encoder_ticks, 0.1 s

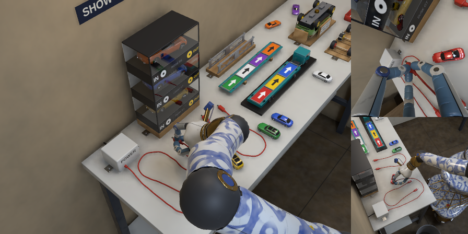R joints -58 49 -78 128 117 56 76, 584 32 108, 70 19 -69, -66 -18 -72, 4, tips 0 -6 143, 12 4 145, -11 4 145. Torso joints 465. Base. Camera -7 395 955, 58 -35 -73, -57 -82 -6
1384,2608,1166,3508,3379,2687,2907,4,0,-6,143,12,4,145,-11,4,145,465,0,0,2048

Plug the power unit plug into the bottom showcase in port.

1497,2640,1204,3479,3405,2748,2852,0,0,1,139,-9,-2,132,10,-2,132,465,0,0,2048
